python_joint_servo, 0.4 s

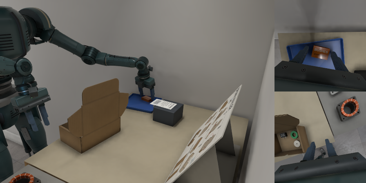R joints 100 58 -119 132 -116 69 -77, 376 -217 986, 26 -2 -96, -37 -92 -9, 34. L joints 52 26 -29 45 25 -83 64, 607 417 882, 12 23 -97, 90 -44 0, 76. Torso joints 489. Base. Camera 896 -819 1408, -25 89 -37, 96 28 3
right.servo_j([1.744, 1.011, -2.072, 2.312, -2.026, 1.206, -1.347])
right.gripper.move(0.034)
left.servo_j([0.901, 0.455, -0.509, 0.780, 0.438, -1.444, 1.125])
left.gripper.move(0.076)
torso.move(0.489)
base.move(0.000, 0.000, 0.000)

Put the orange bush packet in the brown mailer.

left.servo_j([0.897, 0.441, -0.511, 0.739, 0.432, -1.403, 1.120])
